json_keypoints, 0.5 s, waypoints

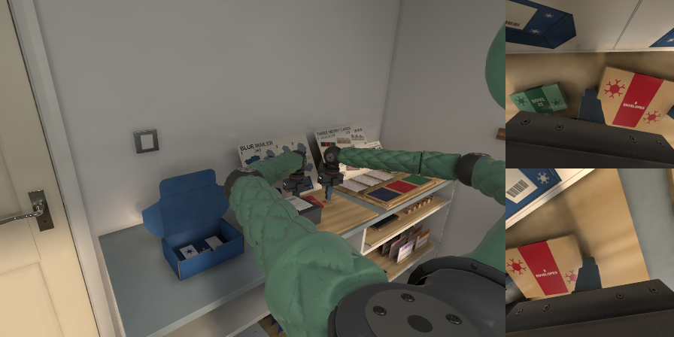R 920 -400 26, 0 4 -100, -10 -99 -4, 0. L 938 -231 25, -1 -4 -100, -10 -99 4, 0. Base. Camera 5 413 604, 85 -39 -34, -42 -91 -1
{"right": {"points": [919.2, -404.9, 146.0, 920.6, -390.5, 26.5, 918.6, -410.4, 25.8]}, "left": {"points": [938.5, -227.0, 145.3, 936.7, -241.2, 25.8, 938.8, -221.4, 25.0]}, "base": [0.0, 0.0, 0.000]}

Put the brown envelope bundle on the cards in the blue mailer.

{"right": {"points": [920.1, -398.1, 146.1, 921.5, -383.6, 26.6, 919.4, -403.6, 25.8]}, "left": {"points": [937.6, -234.6, 145.1, 935.8, -249.7, 25.6, 938.0, -228.2, 24.8]}}
